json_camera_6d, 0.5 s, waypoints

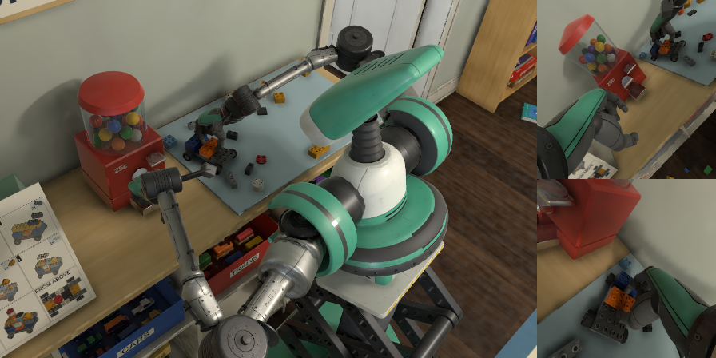R -165 -98 1572, -6 69 72, -86 -41 32, 21, tips 14 22 124, 15 70 125, 6 45 62, -10 42 56, -22 42 51. L -243 66 1248, -5 68 73, 44 67 -60, 29, tips 15 -17 124, 15 -77 126, 6 -44 74, -10 -40 66, -22 -39 59. Base. Camera 1140, 6 -69 -72
{"right": {"position": [-0.165, -0.098, 1.572], "rotation": [-0.513, 0.601, -0.613, -0.856, -0.409, 0.316], "gripper": 0.021, "thumb": [0.014, 0.022, 0.124], "index": [0.015, 0.070, 0.125], "middle": [0.006, 0.045, 0.062], "ring": [-0.010, 0.042, 0.056], "little": [-0.022, 0.042, 0.051]}, "left": {"position": [-0.243, 0.066, 1.248], "rotation": [0.895, -0.290, 0.340, 0.443, 0.670, -0.595], "gripper": 0.029, "thumb": [0.015, -0.017, 0.124], "index": [0.015, -0.077, 0.126], "middle": [0.006, -0.044, 0.074], "ring": [-0.010, -0.040, 0.066], "little": [-0.022, -0.039, 0.059]}, "base": [0.000, 0.000, 0.000]}

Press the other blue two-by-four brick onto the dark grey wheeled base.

{"right": {"position": [-0.091, -0.138, 1.576], "rotation": [-0.386, 0.653, -0.652, -0.921, -0.318, 0.226], "gripper": 0.029, "thumb": [0.014, 0.017, 0.125], "index": [0.015, 0.077, 0.125], "middle": [0.006, 0.044, 0.072], "ring": [-0.010, 0.040, 0.064], "little": [-0.022, 0.040, 0.057]}, "left": {"position": [-0.242, 0.066, 1.248], "rotation": [0.895, -0.290, 0.340, 0.443, 0.670, -0.596], "gripper": 0.029, "thumb": [0.015, -0.016, 0.125], "index": [0.015, -0.077, 0.126], "middle": [0.006, -0.044, 0.074], "ring": [-0.010, -0.040, 0.066], "little": [-0.021, -0.039, 0.059]}, "base": [0.000, 0.000, 0.000]}
